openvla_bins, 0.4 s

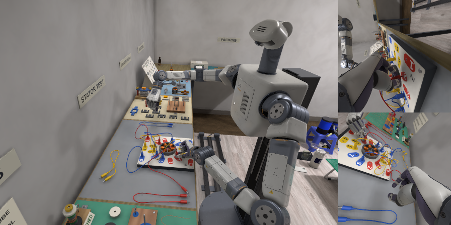R -86 -13 1237, -3 88 48, -34 44 -83, 8, tips 15 30 125, 15 63 125, 6 43 74, -10 40 66, -21 39 59. L 49 227 1036, -77 37 52, -34 46 -82, 2, tips 15 -35 125, 16 -59 126, 7 -45 63, -10 -43 57, -22 -42 52. Base. Camera 744, 3 -88 -48

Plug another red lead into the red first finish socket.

128 128 128 128 128 128 22 128 128 128 128 128 128 128 128 128 128 128 128 128 128 128 128 128 128 128 128 128 16 128 130 128 128 127 128 128 129 131 128 130 130 128 129 130 128 128 128
